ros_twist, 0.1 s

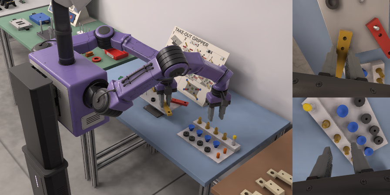R 522 -409 970, 0 0 -100, -90 43 0, 40. L 436 -175 953, 0 0 -100, 90 -44 0, 21. Base. Camera -562 -1171 1938, 55 62 -56, 75 -66 1

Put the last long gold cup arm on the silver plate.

right_twist: {linear: {x: 0.000, y: 0.000, z: 0.000}, angular: {x: 0.00, y: 0.00, z: 0.00}}
right_gripper: {position: 0.040}
left_twist: {linear: {x: 0.005, y: -0.003, z: -0.023}, angular: {x: 0.00, y: 0.00, z: 0.00}}
left_gripper: {position: 0.001}
cmd_vel: {linear: {x: 0.000, y: 0.000}, angular: {z: 0.00}}
